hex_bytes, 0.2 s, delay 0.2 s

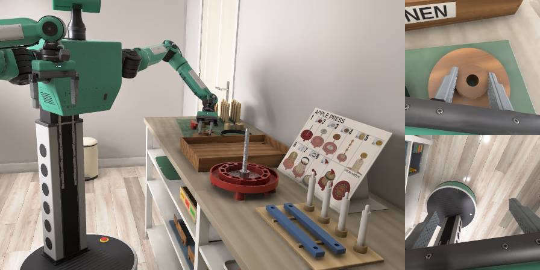R -424 209 1094, 0 100 0, -65 0 -76, 110. L 36 489 1906, -11 68 -73, -99 0 15, 44. Base. Camera 530, 1 26 97, 100 -5 0

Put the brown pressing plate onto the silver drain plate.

8027FC8008008008000009067DA782800800800B0A800800800
